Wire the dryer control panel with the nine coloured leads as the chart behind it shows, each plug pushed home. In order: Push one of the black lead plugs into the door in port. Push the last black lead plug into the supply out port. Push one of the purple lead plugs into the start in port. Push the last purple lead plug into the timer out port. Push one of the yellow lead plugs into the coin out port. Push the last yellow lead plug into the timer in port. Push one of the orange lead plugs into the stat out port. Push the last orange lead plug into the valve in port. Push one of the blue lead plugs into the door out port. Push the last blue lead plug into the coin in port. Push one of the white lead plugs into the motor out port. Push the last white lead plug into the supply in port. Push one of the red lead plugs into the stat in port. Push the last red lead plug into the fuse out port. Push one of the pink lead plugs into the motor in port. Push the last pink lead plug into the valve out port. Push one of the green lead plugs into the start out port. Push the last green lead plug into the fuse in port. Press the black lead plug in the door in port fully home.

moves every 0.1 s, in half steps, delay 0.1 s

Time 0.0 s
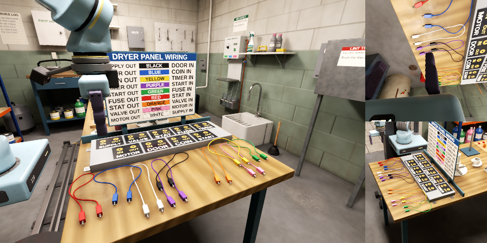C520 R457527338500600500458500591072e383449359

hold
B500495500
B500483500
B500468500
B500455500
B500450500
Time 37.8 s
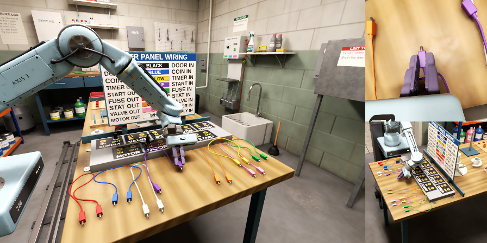C520 R498577371517574435403500474010e434489376

hold
hold
hold
R503478512513502503500
R507458525524502506500
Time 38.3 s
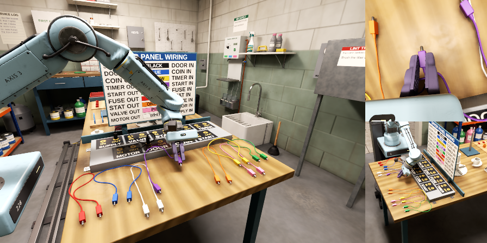C520 R498574372516578440403500474010e434485370

R511454536531504508500
R516462547535504509500
R518466553537504509500
R517468556537504509500
R517476556535504509500
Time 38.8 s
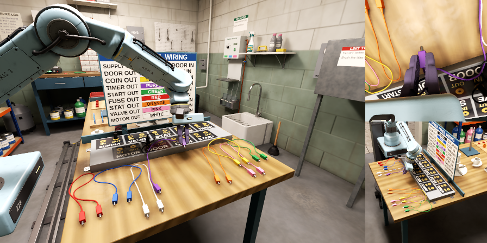C520 R502562384508594467403500477010e434482363

R518478555537504509500
R517480556537504509500
R517484556537504509500
R519486559537504507500
R519488559537506507500
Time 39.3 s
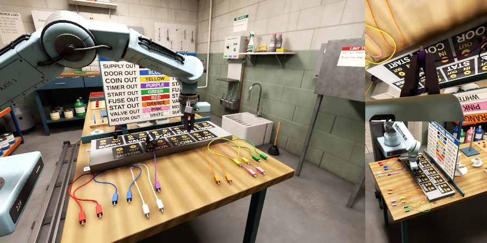C520 R506557399499600501402499481010e438487358

R519492559539506506500
R520496561539504506500
R520500561537504507500
R520506563537504507500
R519516559537504507500
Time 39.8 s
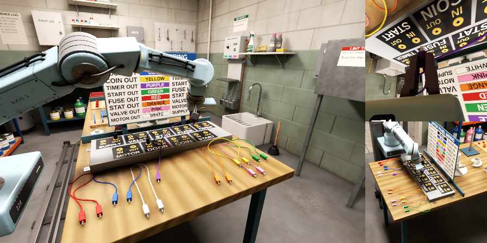C520 R512555416494593536401499484010e444498358

R518528555536504505500
R515540542534504504500
R509548529530504505500
R504550515517502504500
R502544506
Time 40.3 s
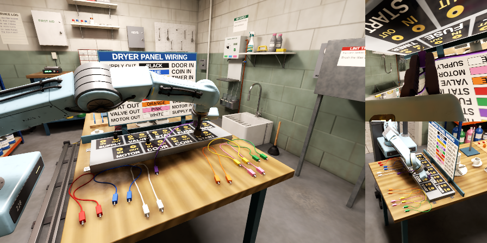C520 R516565428491577563401499487010e450513356

R499526502
hold
hold
hold
R499504498501500498500
R501508498
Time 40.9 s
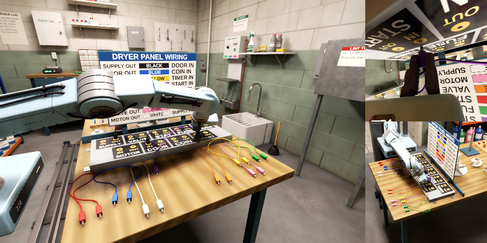C520 R516570428491577563401499487010e451517356

R501510498
R500514500
R498518501
R500522500
R500530500
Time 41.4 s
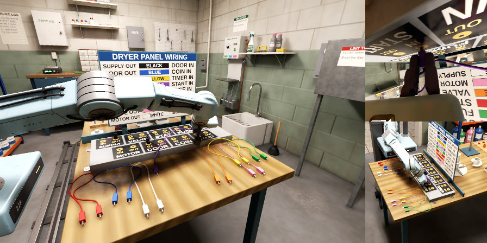C520 R516572428492576564401500487010e452518354

R500536500
R500532500
R500528500
R500516500
R500502500
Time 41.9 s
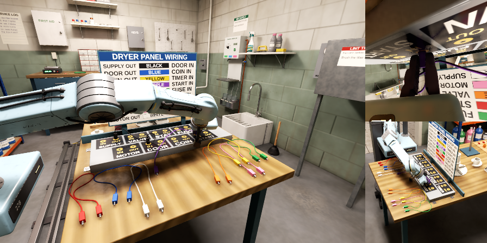C520 R516574428492575565401501487010e452520354

R500498500
hold
hold
R499498498500500500510
hold
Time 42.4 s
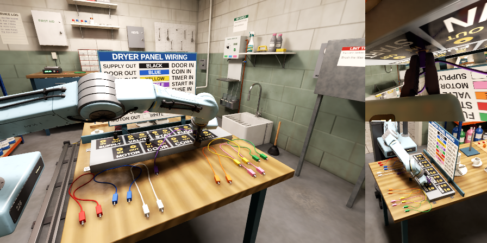C520 R516574428492576564401500487010e452519355

hold
hold
R500490494
R499474480
R498456468496500499500e495468472
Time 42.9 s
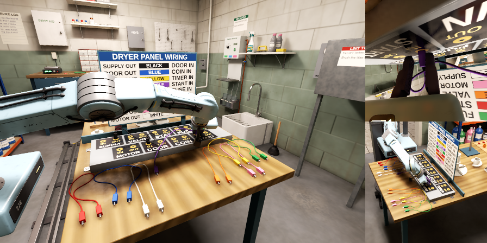C520 R516573427492576564401500487020e452518354

R497444457487498499500
R494436460479498497500
R490430468472496495500
R485432473468496496500
R481434474466496494500
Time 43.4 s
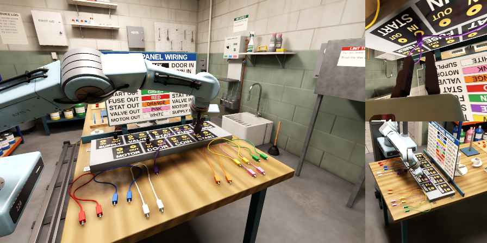C520 R514557417493585552401500486020e448505351

R472446470466494494500
R461464463464494495500
R455486454464496495500
R451504453465496493500
R451518453465494493500
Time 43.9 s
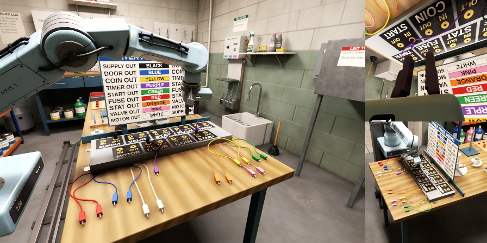C520 R506545408496598521402500482020e439487355

R451522455465494493500
R454524456465496493500
R453526454465496493500
R455528456465496493500
R455530456465494493500
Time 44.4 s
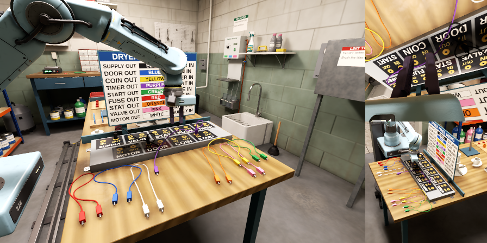C520 R492552395503599489403500478020e429474357

R455532456465494491500e478480518
R455536456466496490500
R460540457467496492500
R465546460467496492500
R472550464471496491500
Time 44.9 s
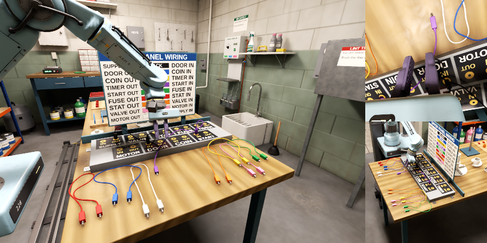C520 R480561383512590458404500474020e423469363

R482550470475496492500
R490550478480498495500
R496544486487498497500
R500530492
R501514496
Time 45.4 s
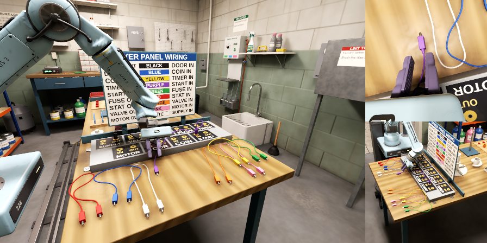C520 R476574376518578440404500471020e425474371

hold
hold
hold
R505512486
R510524475500498500500
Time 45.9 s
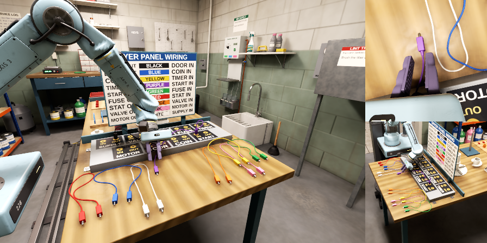C520 R476576375518578440404500471020e426475372

R511528472500496500500
R507522480
R503512489
hold
hold
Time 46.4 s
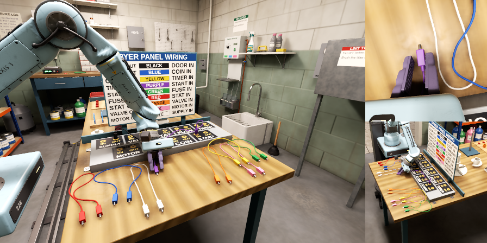C520 R478582369519578440405500469020e429478370

R500498500500500500479
hold
R500500500
hold
hold
hold
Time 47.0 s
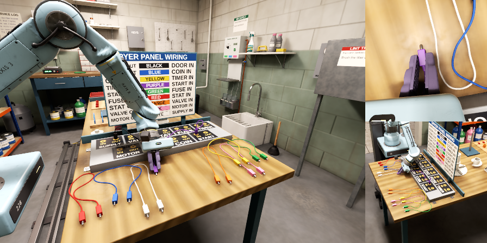C520 R478582369519578440405500469011e429478370

R500500500
R500490500507500502500
R499478502516500506500
R499466502525500508500
R499462504529500509500
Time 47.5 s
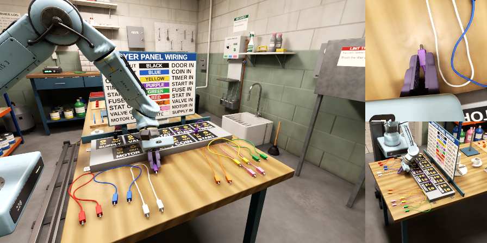C520 R478579370518581445405500469010e428475367

R499472504520500507500
hold
hold
hold
R508480514509502502500
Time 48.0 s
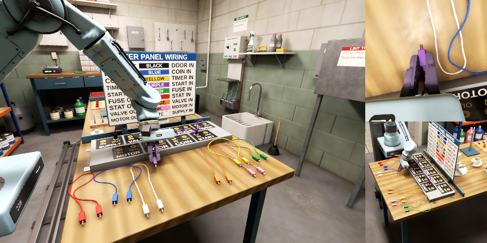C520 R478574371514589457405500469010e425470359

R517462533518504506500
R526458551525506508500
R534464568529508509500e517514479
R539470577533510508500
R539474577533512508500
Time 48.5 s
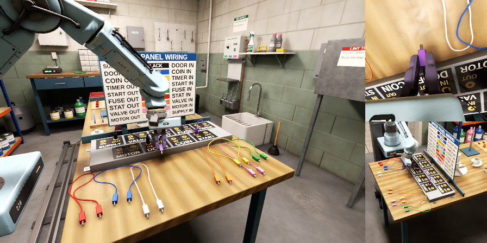C520 R483566381508596472404500473010e426471355

R539478577533512508500
R539478577533514506500
R538480575533518506500
R539482577532520504500
R540484574530522503500
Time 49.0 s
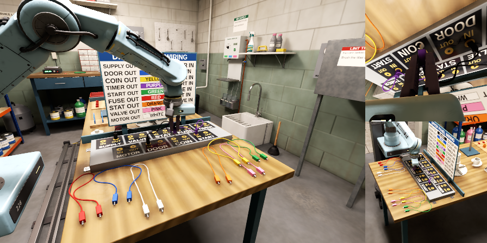C520 R494559402500600503401500486010e434480354

R538486575529522501500
R539488572529524501500
R539490570527526499500
R539492570524528498500
R539494570524528496500
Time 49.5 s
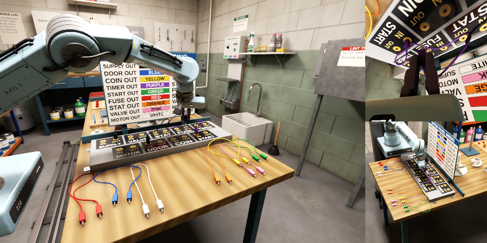C520 R505555422502596529400500508010e440490360

R540496568523530494500
R540496568521530494500
R540498568519530493500
R542502566516532492500
R540502566516534492500
